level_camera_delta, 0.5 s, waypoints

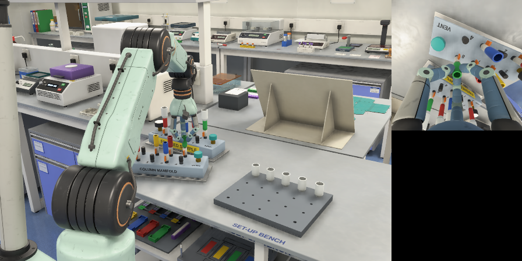R -58 512 1231, 0 100 1, -92 -1 39, 11, tips 0 -13 145, 12 7 145, -12 7 145. Base. Camera 635, -1 37 93, 100 4 0

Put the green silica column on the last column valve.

R500517499500500500506t500523485i471483478m529483477
